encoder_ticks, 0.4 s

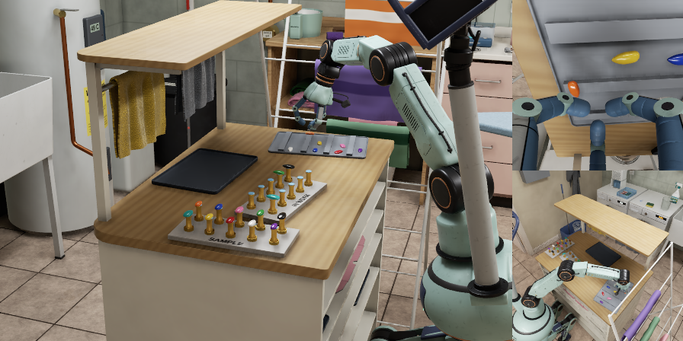R joints 51 33 61 28 71 -123, 474 -433 896, 29 8 -95, 39 90 20, 20, tips 0 -18 132, 16 9 132, -16 9 133. Torso joints 82. Base. Camera -60 1735 1600, 29 -89 -36, -95 -31 0
2627,2426,2747,2363,2858,654,20,0,-18,132,16,9,132,-16,9,133,82,0,0,2048

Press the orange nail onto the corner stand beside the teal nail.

2647,2478,2674,2377,2878,545,20,0,-18,132,16,9,133,-16,9,133,82,0,0,2048
